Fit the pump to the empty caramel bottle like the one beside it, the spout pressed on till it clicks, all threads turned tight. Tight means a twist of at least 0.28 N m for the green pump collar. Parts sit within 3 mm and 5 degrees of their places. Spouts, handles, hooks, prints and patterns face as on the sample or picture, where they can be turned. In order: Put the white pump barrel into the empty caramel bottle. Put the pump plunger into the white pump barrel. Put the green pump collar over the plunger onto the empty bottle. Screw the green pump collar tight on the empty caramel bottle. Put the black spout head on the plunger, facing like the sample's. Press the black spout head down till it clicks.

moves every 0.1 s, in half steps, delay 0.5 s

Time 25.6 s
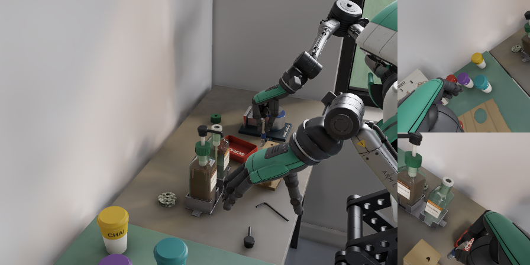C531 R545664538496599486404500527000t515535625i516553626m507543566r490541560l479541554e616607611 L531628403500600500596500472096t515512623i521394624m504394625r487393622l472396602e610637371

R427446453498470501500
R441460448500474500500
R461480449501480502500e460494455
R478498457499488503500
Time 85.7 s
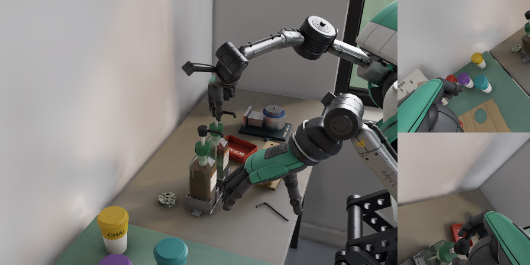C531 R513647522500600500485500599037t515520624i524573625m506572625r490541560l478540554e580604554 L531628403500600500596500472096t515512623i521394624m504394625r487393622l472396602e610637371

R500494500l500500501
R500490500
R500482500l500500501
R500472500
R499466503
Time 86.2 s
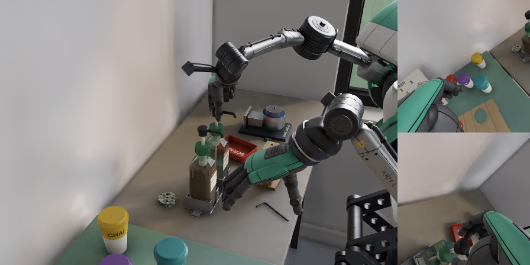C531 R513647522500600500485500599038t515520624i524573625m507573625r490540565l478540558e580604554 L531628403500600500596500472096t515512623i521394624m504394625r487393622l472396602e610637371

R500466510e508482497
R498474518e511480505
R496488529
R496504529
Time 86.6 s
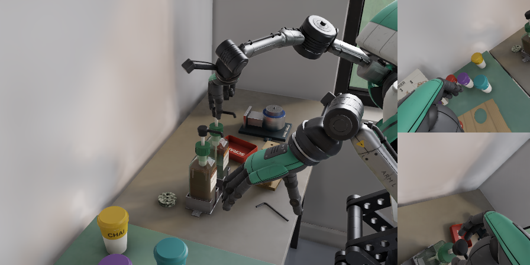C531 R513645522500600500485500599038t515520624i524573625m507573625r490540566l478540559e580604554 L531628403500600500596500472096t515512623i521394624m504394625r487393622l472396602e610637371

R496514519
R498518508
R501518502
R502518499
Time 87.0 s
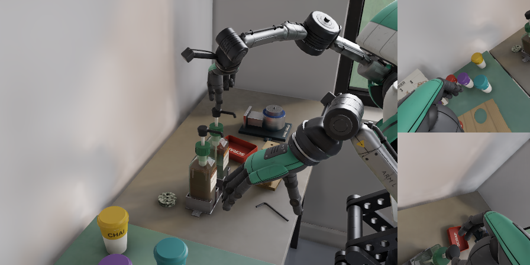C531 R512638524500600500485500599038t515520624i524573625m507573625r490540566l478540559e582600553 L531628403500600500596500472096t515512623i521394624m504394625r487393622l472396602e610637371

R500522500
R498530501t499500500
R498536501
R497540499
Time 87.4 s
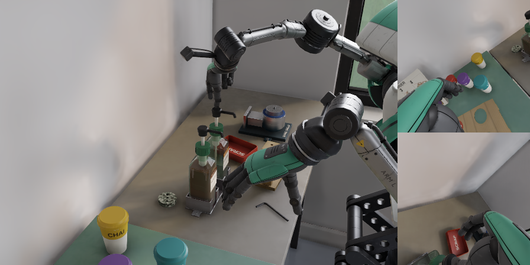C531 R512640528500600500485500599038t515520624i524573625m507573625r490540566l478540559e582601557 L531628403500600500596500472096t515512623i521394624m504394625r487393622l472396602e610637371

R496542501t498499501
Rt498499502
R497536502t497498502
R496528501t497498503
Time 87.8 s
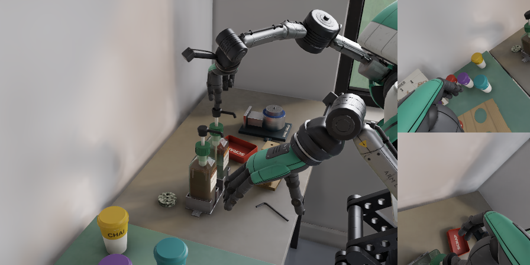C531 R512641528498600499485501599037t516521624i524573625m507573625r490540566l478540559e582601558 L532627403499600500596501472096t515512623i521394624m504394625r487393622l472396602e610637371

R496516501
R496502501t496498502
R497486499
R499470498t498499500
